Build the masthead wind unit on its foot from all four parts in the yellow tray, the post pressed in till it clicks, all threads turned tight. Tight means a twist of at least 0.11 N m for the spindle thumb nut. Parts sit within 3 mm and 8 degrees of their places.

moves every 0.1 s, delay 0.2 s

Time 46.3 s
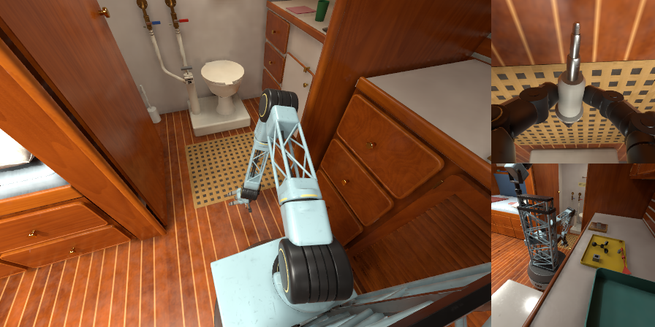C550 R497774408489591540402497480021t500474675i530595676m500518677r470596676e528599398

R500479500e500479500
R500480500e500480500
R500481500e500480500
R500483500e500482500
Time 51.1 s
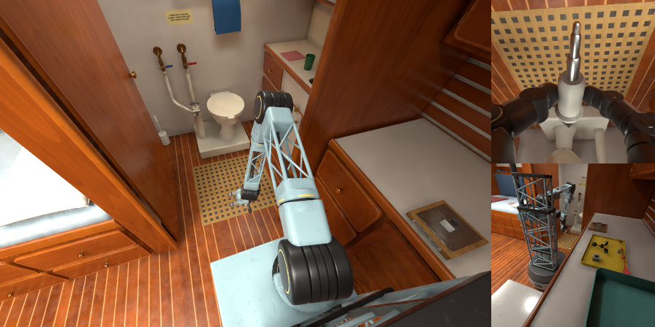C550 R497776408489591540402497480021t500474675i530595676m500518677r470596676e524601398

Re476496495
R498495500500500501500e479493494
R496487500501501502500e487487494
R492475499502503504500e502479495
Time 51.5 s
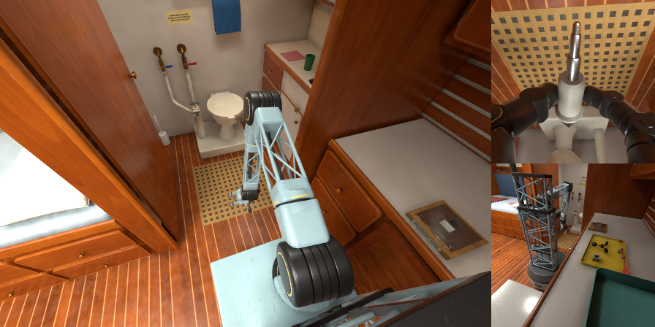C550 R497776408489591540402497480021t500474675i530595676m500518677r470596676e514599396

R489463499502504507500e514470494
R486455498503505509500e521464493
R484450498503505510500e525462491
R483448498503505511500e527461489
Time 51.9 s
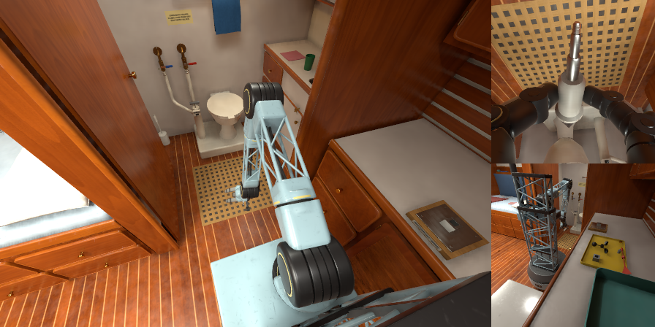C550 R492761407483588544402488486021t500474675i530595676m500518677r470596676e516586393

R483447499504505512500e528462488
R483447498503505512500e526463485
R483447499503505513500
R482447499502505513500
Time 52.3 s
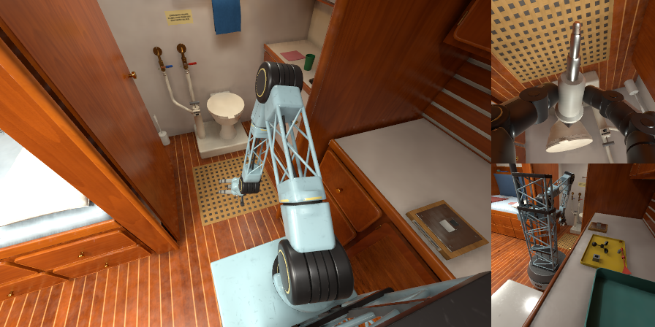C550 R484738406472582550404472493021t500474675i530595676m500518677r470596676e526569387

R482448499502506513500
R482447498502506513500e525468480
R482447498502505513500e527469479
R483447499501505514500e525470476
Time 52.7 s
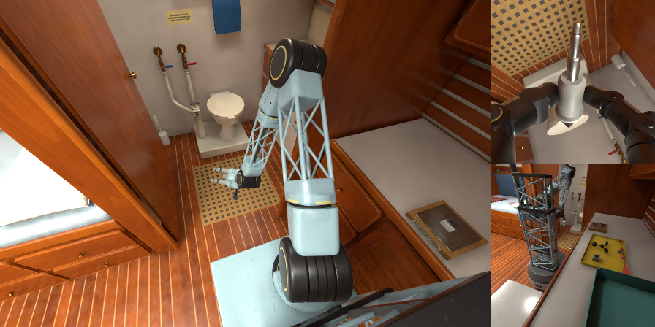C550 R478718406464576554410457499021t500474675i530595676m500518677r470596676e533557381

R482448499500505515500
R482448499500506515500
R482448499500506515500
R482448498499505516500e522476473
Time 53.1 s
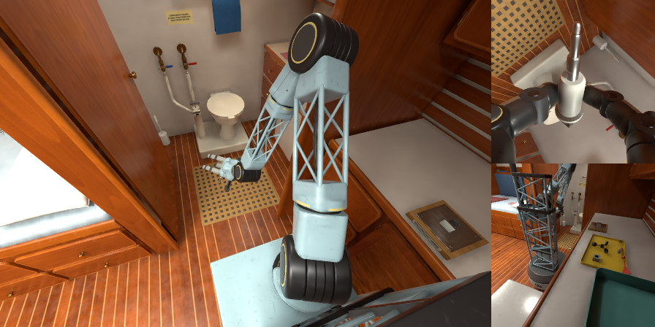C550 R469692405453566559422438508021t500474675i530595676m500518677r470596676e544539367

R483447498498506517500e524478472
R483447499498506517500e522479472
R482448499497506517500
R483451500496506518500e513481471
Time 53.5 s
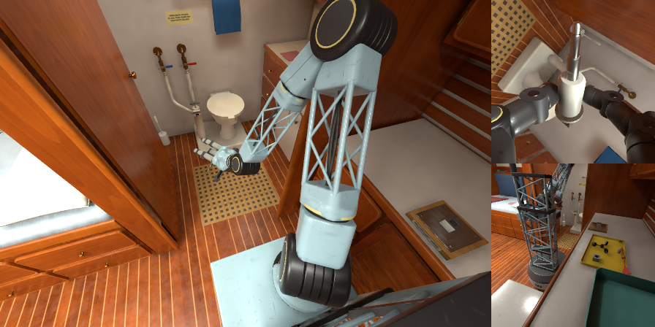C550 R461669404445556562440422516021t500474675i530595676m500518677r470596676e552528354

R485454499495506518500e500478467
R486457499495506518500e489476464
R487461499494506517500e487478466
R490466500493506517500e488483469
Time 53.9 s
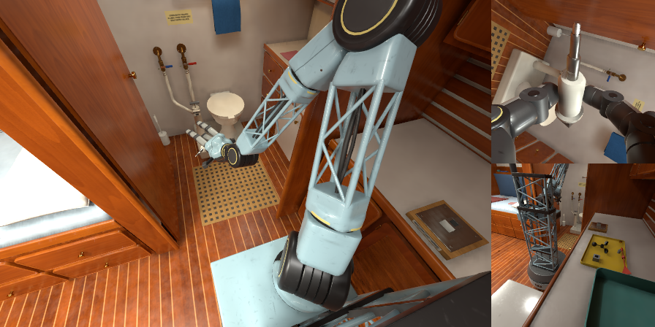C550 R454649404438546564463411528021t500474675i530595676m500518677r470596676e552518339

R492471501492506517500e489486472
R493476500491506516500e492489477
R495481500490506515500e494491482
R498485500489506515500e496493487
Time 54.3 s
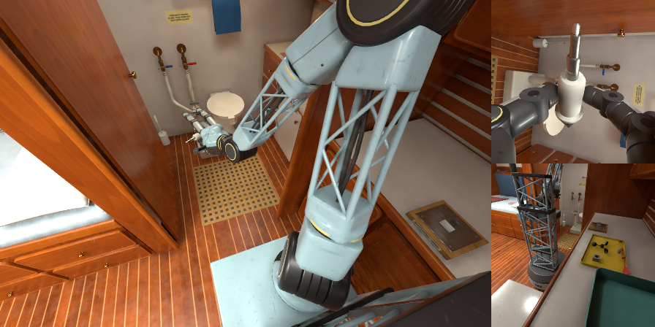C550 R451637404435539565486409540021t500474675i530595676m500518677r470596676e548512328

R500490500489506514500e495495489
R502494501488506513500e497497493
R503497501488506513500e501499497
R505498502488507513500e499499497
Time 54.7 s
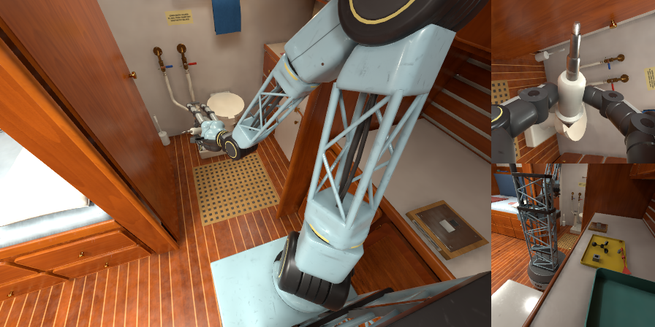C550 R450631404433536565509417555021t500474675i530595676m500518677r470596676e546509322

R506500502488507513500e498499496
R506500502487507513500e497498495
R508500502487507513500e500498497
R508499502488506512500e502498498
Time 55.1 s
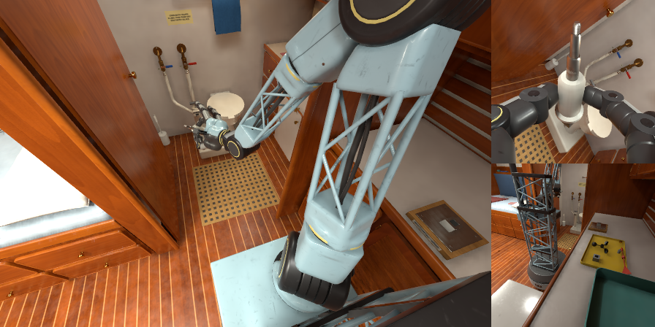C550 R452631405433535565533435569021t500474675i530595676m500518677r470596676e545508319

R509499503488506512500e500499496
R509500503487507512500e498498495
R510500503487507512500e498498495
R510499503488507513500e501499497
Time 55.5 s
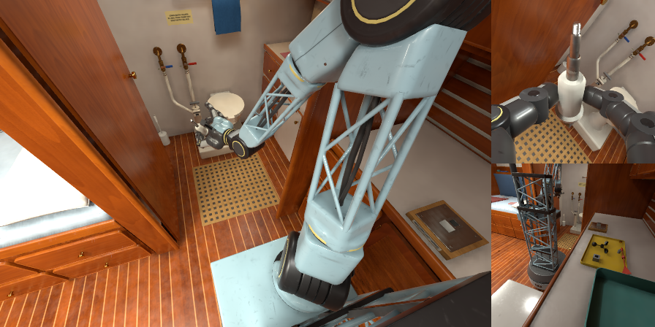C550 R455631406433535565548454575021t500474675i530595676m500518677r470596676e545508318

R511500503488507513500e501499497
R511500503488506512500e500499496
R509500503489505511500e500499497
R508500503490505509500e500499498
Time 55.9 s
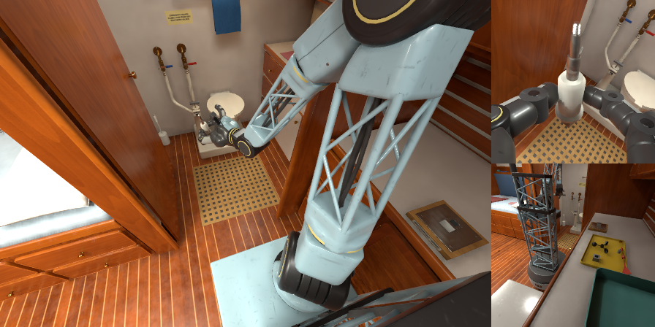C550 R460631407433535565562479575021t500474675i530595676m500518677r470596676e545507317

R506500502493504506500
R504499501496502504500
hold
hold
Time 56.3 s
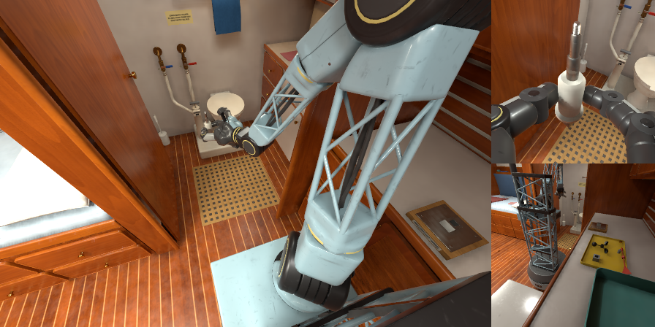C550 R463631408433535565569497573021t500474675i530595676m500518677r470596676e546507316

hold
B497500500
B485500500
B470500500
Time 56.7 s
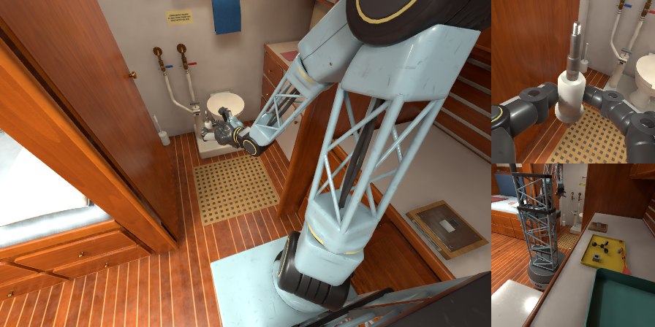C550 R463631408433535565569498573021t500474675i530595676m500518677r470596676e546507316

B458500500
B456500500
B462500500
B476500500
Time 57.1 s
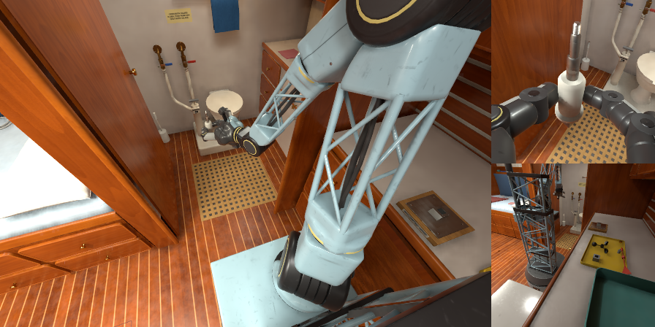C550 R463631408433535565569498573021t500474675i530595676m500518677r470596676e546507316

B491500498
B498500494
B498500488
B496500482
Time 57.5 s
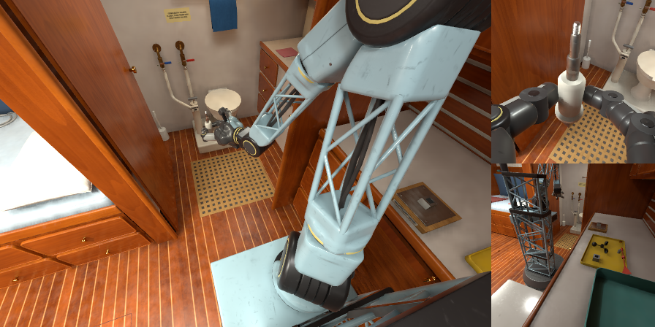C550 R463631408433535565569498573021t500474675i530595676m500518677r470596676e546507316

B495500475
R501500501 B494500468
B493500462
R501500500 B492500456
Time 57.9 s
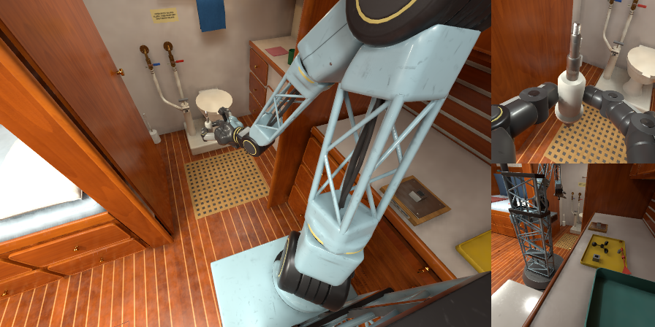C550 R463631408433535565569498573021t500474675i530595676m500518677r470596676e546507316

R500500500500501500500 B491501451
R501500500 B490501446
B489501441
B488501437
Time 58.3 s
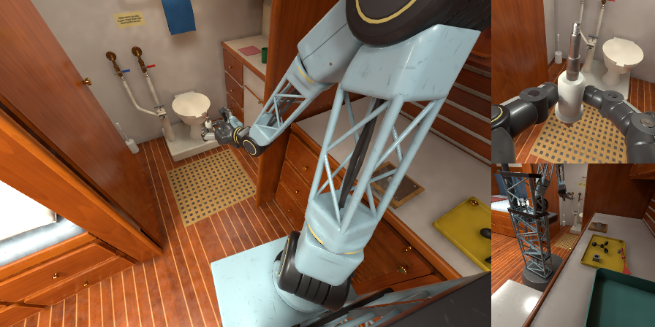C550 R463631408433535565569498572021t500474675i530595676m500518677r470596676e546507316

B487501433
B486501429
B486501426
B485501424
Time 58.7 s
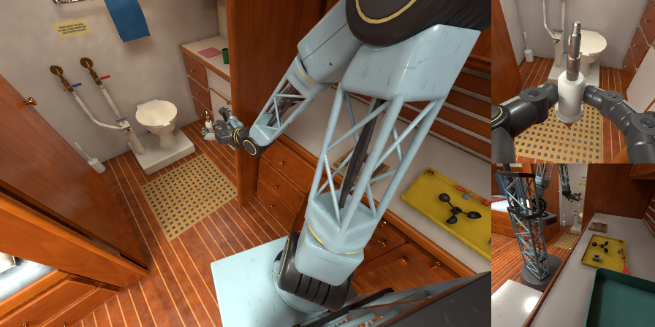C550 R464631408433535565569498572021t500474675i530595676m500518677r470596676e546507316

B485501422
R501499500 B485501421
B485501420
B484501419
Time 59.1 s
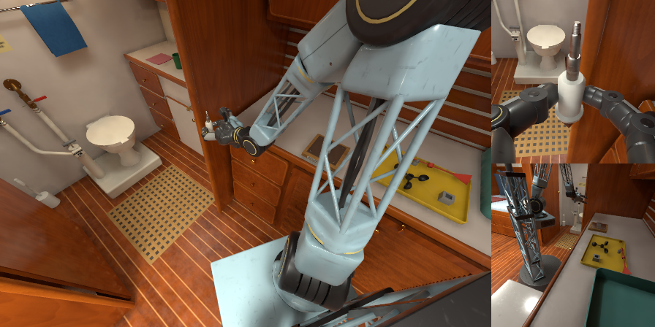C550 R464631408433535565569498572021t500474675i530595676m500518677r470596676e546507316

B484501419
B485501421
B485501422
B486501424
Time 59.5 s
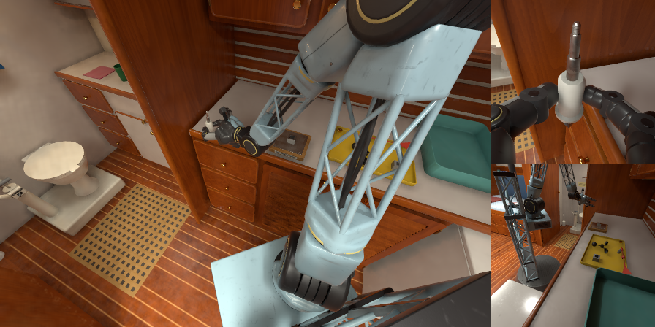C550 R464631408433535565569498572021t500474675i530595676m500518677r470596676e546507316

B486501427
B486501430
B487501433
B488501437
